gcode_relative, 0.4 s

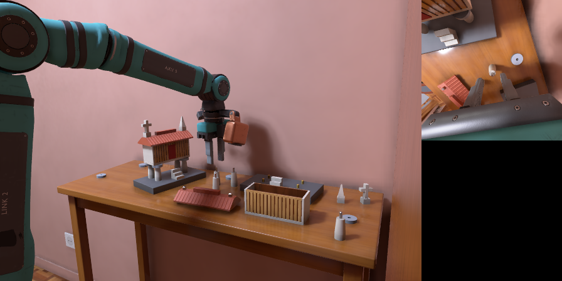R 536 414 90, 0 0 -100, 77 64 0, 38. Camera 448 -567 349, 7 98 -20, 100 -8 -4

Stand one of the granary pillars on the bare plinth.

G91 G1 X1.5 Y0.2 Z-46.5
